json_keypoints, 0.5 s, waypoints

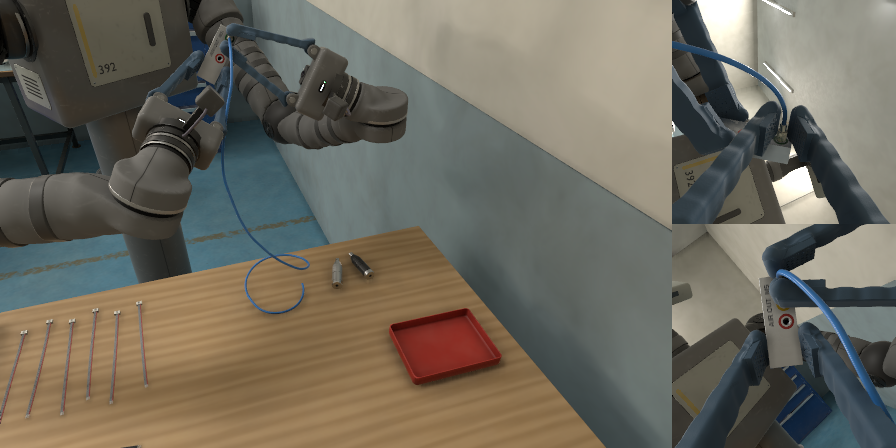R 437 -64 1189, -50 82 27, 63 57 -53, 27. L 467 -39 1233, -65 -60 46, 19 46 87, 8. Camera 989 -478 1397, -49 65 -59, 79 61 1
{"right": {"points": [497.9, -162.0, 1155.7, 422.5, -77.1, 1200.9, 452.2, -50.5, 1176.2]}, "left": {"points": [545.1, 33.5, 1177.6, 469.6, -32.6, 1245.0, 464.4, -45.4, 1220.8]}}

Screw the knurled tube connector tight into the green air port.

{"right": {"points": [490.8, -166.9, 1162.1, 427.9, -70.8, 1198.1, 440.3, -60.3, 1186.1]}, "left": {"points": [547.2, 38.8, 1188.2, 469.4, -31.8, 1248.7, 465.1, -45.4, 1217.9]}}
